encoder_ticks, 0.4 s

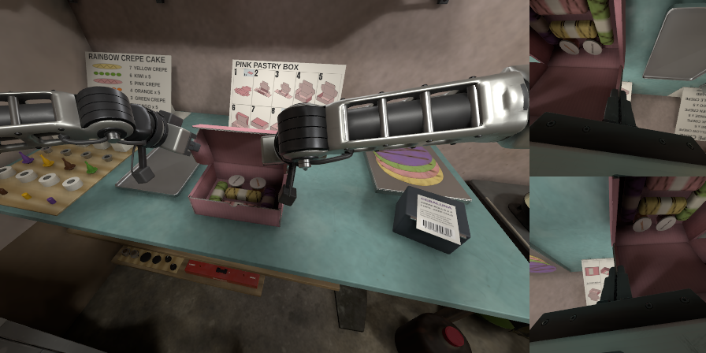R joints 104 13 -104 106 -128 74 89, 502 35 166, 71 12 -69, -23 97 -7, 2. L joints 112 72 -114 123 -122 51 49, 503 266 167, 71 -13 -69, 24 97 6, 2. Torso joints 358. Base. Camera 123 16 438, 74 14 -66, 18 -98 0
3230,2197,865,3259,597,2889,3058,2,3317,2865,750,3449,655,2624,2608,2,358,0,0,2048

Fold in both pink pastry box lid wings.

3221,2159,878,3226,611,2940,3123,0,3305,2836,763,3461,614,2675,2731,0,357,0,0,2048
